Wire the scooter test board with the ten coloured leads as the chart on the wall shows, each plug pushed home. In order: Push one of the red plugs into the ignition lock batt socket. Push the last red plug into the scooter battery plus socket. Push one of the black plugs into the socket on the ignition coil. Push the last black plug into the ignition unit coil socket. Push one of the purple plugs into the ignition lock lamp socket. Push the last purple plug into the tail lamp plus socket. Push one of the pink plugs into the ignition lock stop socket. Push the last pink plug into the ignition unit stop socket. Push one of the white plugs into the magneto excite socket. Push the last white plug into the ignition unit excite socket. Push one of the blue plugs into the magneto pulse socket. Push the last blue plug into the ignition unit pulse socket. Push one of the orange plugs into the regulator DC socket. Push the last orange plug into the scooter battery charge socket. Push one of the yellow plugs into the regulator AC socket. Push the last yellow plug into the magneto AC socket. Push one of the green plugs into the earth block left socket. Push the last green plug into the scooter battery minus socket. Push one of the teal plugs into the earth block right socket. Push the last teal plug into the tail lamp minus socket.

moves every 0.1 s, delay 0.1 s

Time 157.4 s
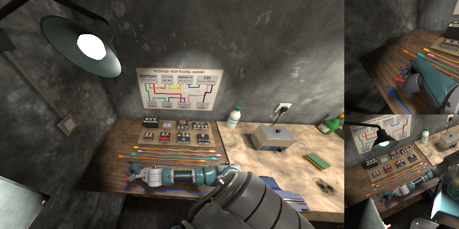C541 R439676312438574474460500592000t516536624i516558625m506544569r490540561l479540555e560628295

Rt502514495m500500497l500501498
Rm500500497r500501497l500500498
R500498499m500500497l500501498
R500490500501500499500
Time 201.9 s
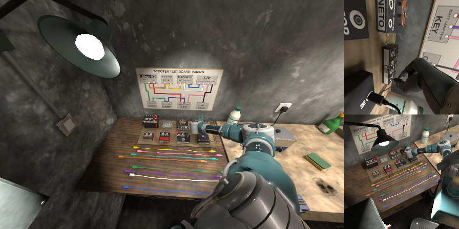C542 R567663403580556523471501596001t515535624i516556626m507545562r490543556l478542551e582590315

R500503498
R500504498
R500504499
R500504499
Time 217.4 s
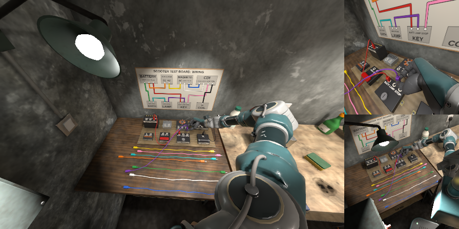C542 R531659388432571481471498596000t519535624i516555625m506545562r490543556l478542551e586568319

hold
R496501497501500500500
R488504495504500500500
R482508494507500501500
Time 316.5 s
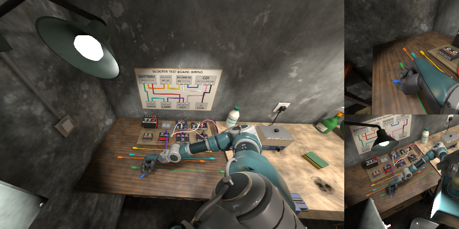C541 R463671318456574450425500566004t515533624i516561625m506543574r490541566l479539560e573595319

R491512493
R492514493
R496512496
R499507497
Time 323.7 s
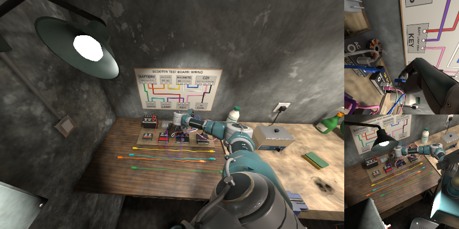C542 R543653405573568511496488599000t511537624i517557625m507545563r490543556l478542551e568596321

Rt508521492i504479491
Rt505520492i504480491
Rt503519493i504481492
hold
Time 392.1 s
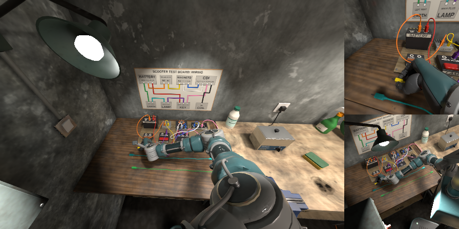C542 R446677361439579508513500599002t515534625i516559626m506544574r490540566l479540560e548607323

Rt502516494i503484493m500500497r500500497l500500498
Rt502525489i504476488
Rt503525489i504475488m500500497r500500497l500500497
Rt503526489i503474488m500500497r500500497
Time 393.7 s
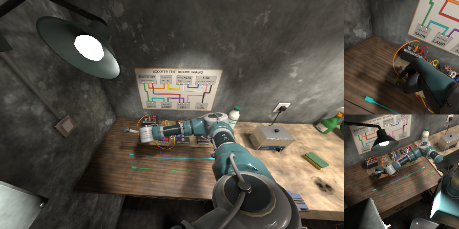C542 R455654367473596502501499600001t516535625i516557626m507545563r490542556l478542551e549586334

R527483516502494482500
R527484517503494482500
R527485517503494482500
R528488517504494482500
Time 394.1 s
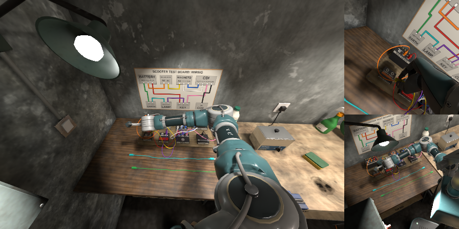C542 R467647375499600503491497600001t516535625i516557626m507545563r490543556l478542551e552580335

R529491516505494482500e505487502
R529493516505494482500
R529494517506494482500
R529498517506493483500
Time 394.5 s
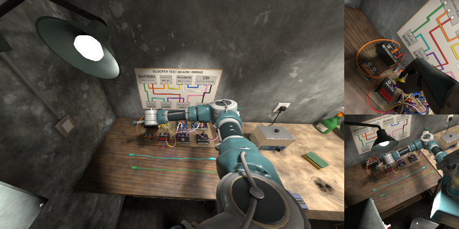C542 R479644381521597509482494598001t516535625i516557626m507545563r490543556l478542551e553576335

R530500517506493483500
R531500516507493483500
R530500516508493483500
R530502516508494484500e506496499
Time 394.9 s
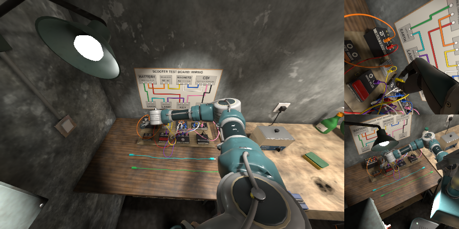C542 R494643391546586523469491595001t516535625i516557626m507545563r490543556l478542551e557575334

R530505516509494484500
R528510515509493485500
R525518512508493486500
R518523508505496491500
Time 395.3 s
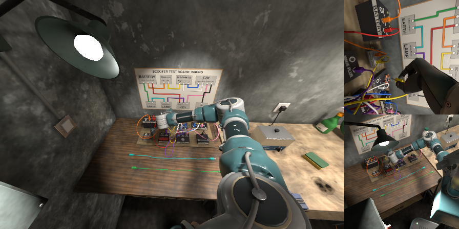C542 R507646398561570538457489590001t516535625i516557626m507545563r490543556l478542551e559575334

R510523504
R504513501
hold
hold
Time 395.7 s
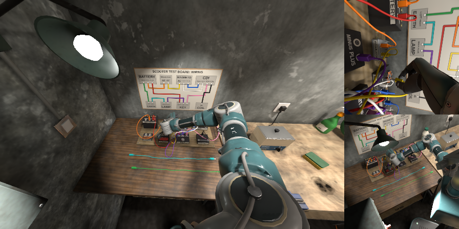C542 R512653401564565541455489588001t516535625i516557626m507545563r490543556l478542551e558578333

hold
hold
R500500499
R499505500499500499500
R498510501497500498500
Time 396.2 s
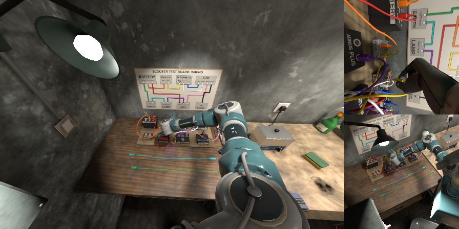C542 R512654401564566541455489588001t516535625i516557626m507545563r490543556l478542551e558578333

R498513501496500497500
R498514501495500497500
R498515500495500497500
R499514500496500497500
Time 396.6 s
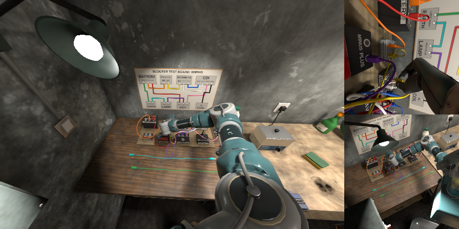C542 R511661402567565536455498589001t516535625i516557626m507545563r490543556l478542551e554581334

R499508499
R500502499t500514496i502487495
R500499498500500500500
hold
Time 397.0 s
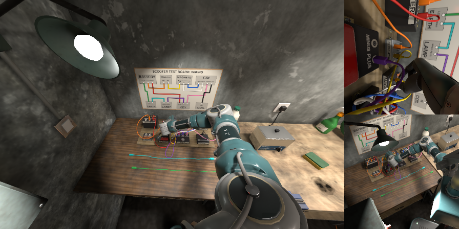C542 R511663402568565535454500589001t515535625i516557626m507545563r490543556l478542551e552582334

hold
R500503498e496500501
R499506498
R499505498
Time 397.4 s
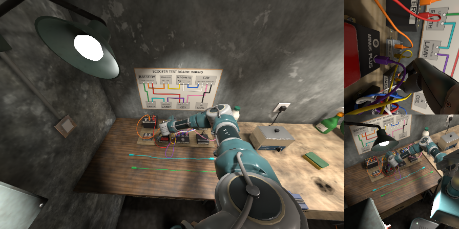C542 R511664402568565535454500589001t513536625i516557626m507545563r490543556l478542551e551582334

Rt503515495i503486495
R501500499t502513496i502487496
Rt503516494i502484494
Rt503518494i502481493
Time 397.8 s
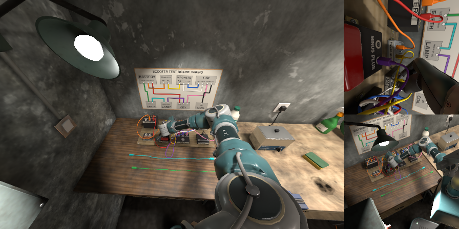C542 R511665402568565535454500589000t513536625i516557626m507545563r490543556l478542551e551583334

Rt504521492i504479491
R501501499t504523491i504477490
R502504499t504526489i505474488
R502505498t505527489
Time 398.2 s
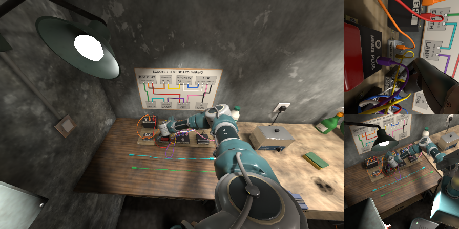C542 R511666402568565535455500589000t513541623i518551624m507545563r490543556l478542551e551583334

R502505498t505521491
R501504498
R500504498t505521490i504478489
Rt505522490
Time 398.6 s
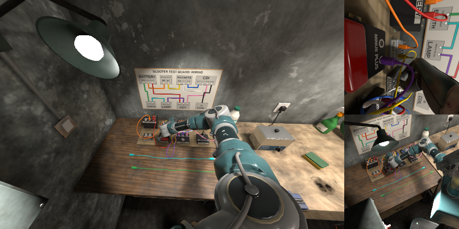C542 R511667402568565535454500589000t513542623i517552625m507545563r490543556l478542551e550584334

hold
hold
hold
hold
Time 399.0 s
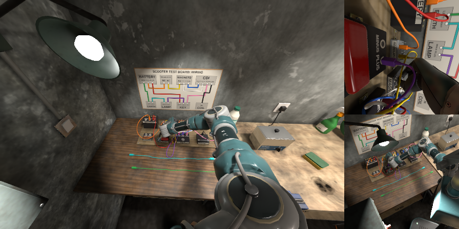C542 R511667402568565535454500589000t513542623i517552625m507545563r490543556l478542551e550584334

hold
hold
hold
hold
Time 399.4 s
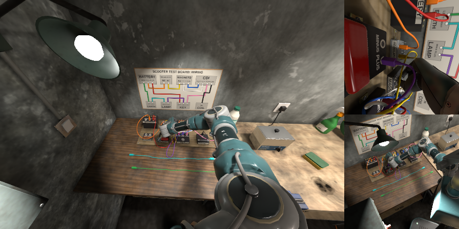C542 R511667402568565535454500589000t513542623i517552625m507545563r490543556l478542551e550584334

hold
hold
hold
hold
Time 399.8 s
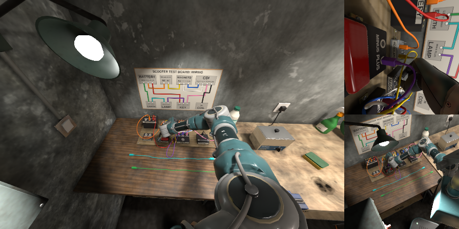C542 R511667402568565535454500589000t513542623i517552625m507545563r490543556l478542551e550584334

R501500498
hold
hold
hold
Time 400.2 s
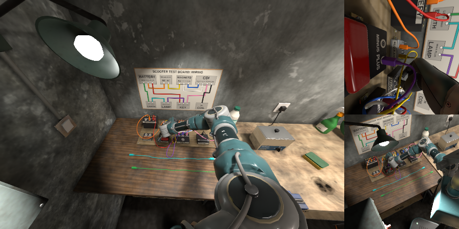C542 R511668402568565535454500589000t513542623i517552625m507545563r490543556l478542551e550584334

hold
hold
hold
hold
hold
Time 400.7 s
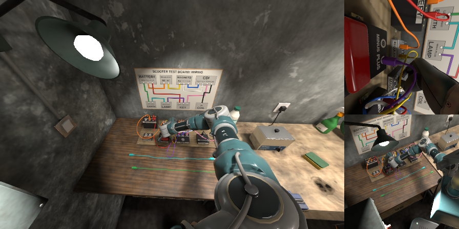C542 R511668402568565535454500589000t513543623i517552625m507545563r490543556l478542551e550584334

Rt505517492i504481490m500500501r500500501l500499501
R500499499t503505497i501493496m500499505r500499502
Rt502493501i499506500m500499509r500498506l501497505
R499499499t502490502i499510501m500499509r500498509l501498505
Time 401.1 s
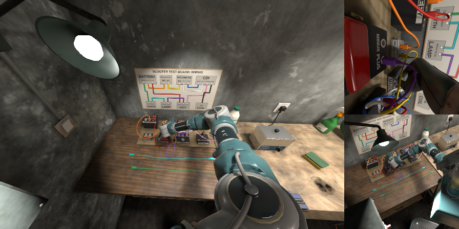C542 R511668402568565535455500589000t513541623i517553624m507544568r490541559l478540553e550584334

hold
Rt500494501l500500502
Rt500498500m500500501l500500502
hold
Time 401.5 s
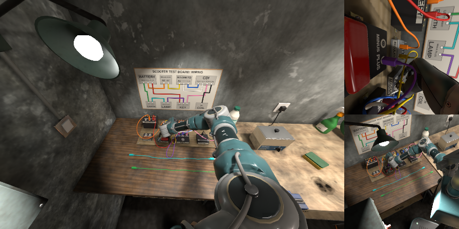C542 R511668402568565535454500589006t515532624i516562625m507544574r490540566l478539558e550584334

Rl501500502
hold
R500498499500500501500t500498500i499502500
R501494499498502506500l500500501
R503489500495504513500
R505487501494505516500
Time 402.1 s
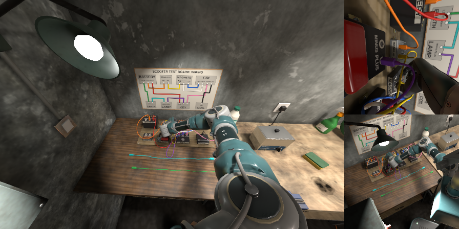C542 R511667402564569532456499590008t515531624i515563625m507544574r490540566l479539559e554582334

R506488502493505517500
R506489502493505517500
R507489503494505516500
R508490503494505516500
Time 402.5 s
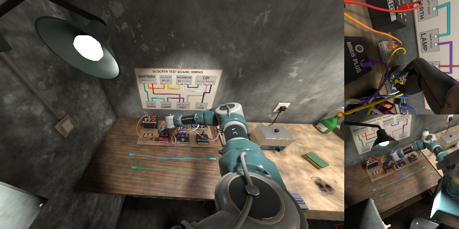C542 R513663403549584521463498593009t515530624i515563625m507544574r490540566l478539560e560579332

R508490504493505517500
R508491504493506517500
R508491503494505515500t499500500
R506494501497503510500
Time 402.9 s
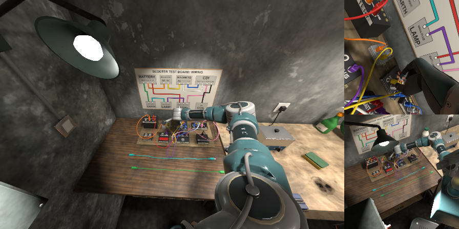C542 R515659404526596508472500596009t516530624i515563625m507544574r490540566l478539560e569574329

hold
hold
Rt499501500
hold
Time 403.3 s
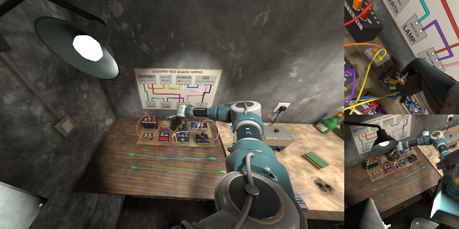C542 R516658405520598506473500596009t515529625i515563625m507544574r490540566l478539560e570574329

hold
hold
R500499498
hold
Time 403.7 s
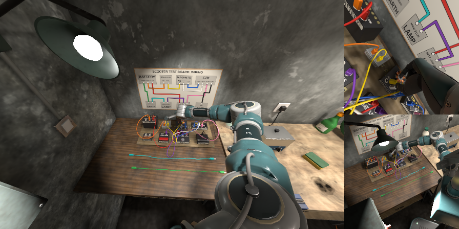C542 R516659405520598506473500596009t515530625i515563625m507544574r490540566l478539560e570574329

R500499498
hold
Rt499501499
R500500499498504499500t499502499i500499500e493499504
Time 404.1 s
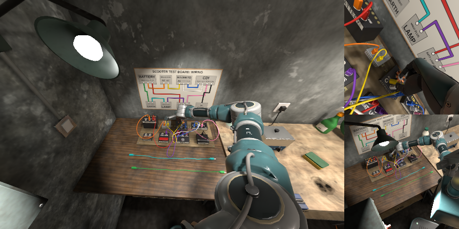C542 R516659405520598506473500596009t515530625i515563625m507544574r490540566l478539560e571574329

R499502501494510497500
R498504502492514495500t499501500
R498505502491515495500
R499505501491516495500
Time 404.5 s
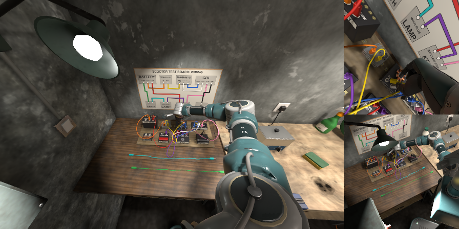C542 R516660405525597494488509599007t515531624i515563625m507544574r490540566l478539560e562575332

R500504500491516495500
R501506499493512496500
R502508498496506498500
R502508497499502499500
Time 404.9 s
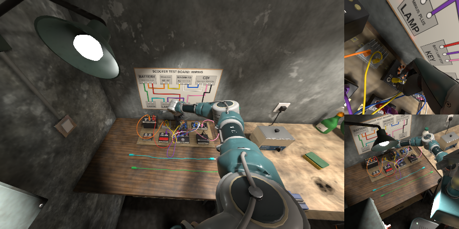C542 R516663405528593477509521597007t514531624i515563625m507544574r490540566l478539560e554578335

R501503497t500500501
hold
hold
hold
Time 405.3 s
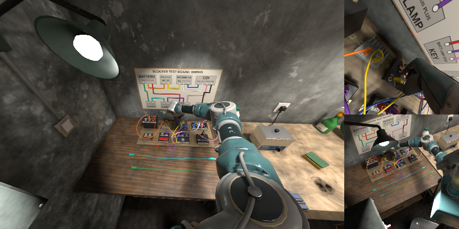C542 R517664405528593477510521597007t514531625i515563625m507544574r490540566l478539560e553578335

Rt501500500
Rt501506499i501497500
Rt501508499i501495500
Ri500495500
Rt500501500i500499500
Rt501512496i502488496m500500499r500500499l501500499
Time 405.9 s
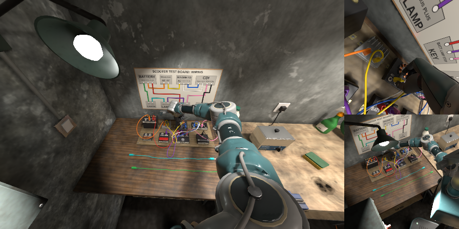C542 R517664405528593477510521597002t515535625i516560626m507544574r490540566l478539560e553578335

Rt502523491i504477491m500500497r500500497l501500497
Rt503530487i505472487
R500500498t503529487m500500497r500500497l501500497
Ri505473487m500500497r500500497
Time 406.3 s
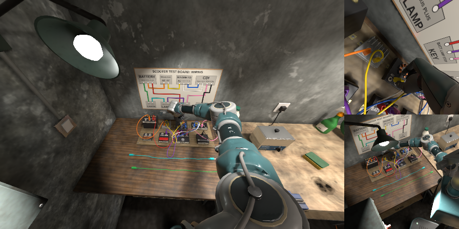C542 R517664405528593477510521597000t515537624i516557625m507544572r490540563l479539557e553578335

Rm500500497l500500498
Rm500500497r500500497l500500498
hold
Rm500500497r500501497l500501498
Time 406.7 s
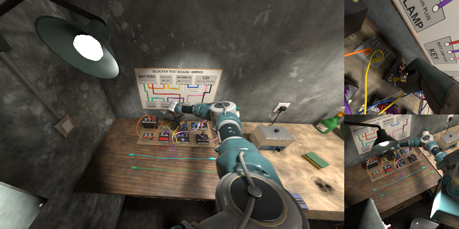C542 R517664405528593477510521597000t515537624i516558625m507544568r490540560l479539554e553579335

hold
Rm500500497r500501498l500501498
hold
R497499497503496496500
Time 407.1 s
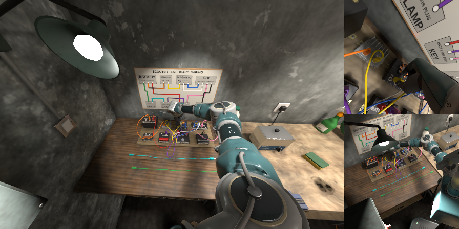C542 R517664405528593477510521597000t515537624i517558625m507544564r490541557l478541552e553579335

R495498496507492492500m500501499r500501499l500501499
R494497495508489491500
R495498495508489491500e499497501
R495498495508490491500r500502499
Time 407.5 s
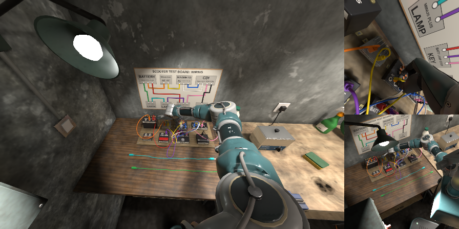C542 R515664404540591489499512599000t515537624i517558625m507545563r490542556l478541551e553578334

R495498495508490491500
R495499494508489491500
R496500494508489490500
R496500494508490490500
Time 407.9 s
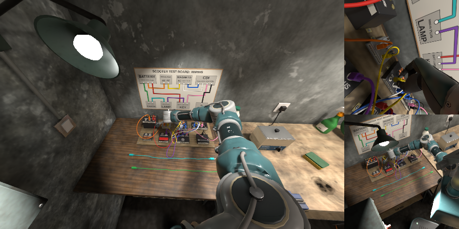C542 R514663403553584510483500598000t515537624i517558625m507545563r490543556l478542551e553578335

R496500494508490491500
R496500494508489491500
R497501494508489491500
R496501494508490491500
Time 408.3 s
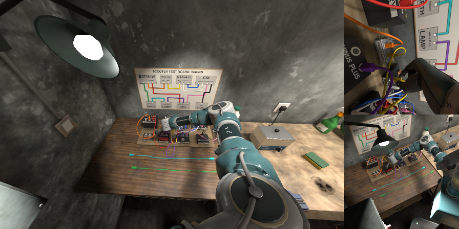C542 R512663402561575526469493595000t515537624i517558625m507545563r490543556l478542551e553579335

R497501494507491491500
R498501495505494494500
hold
hold
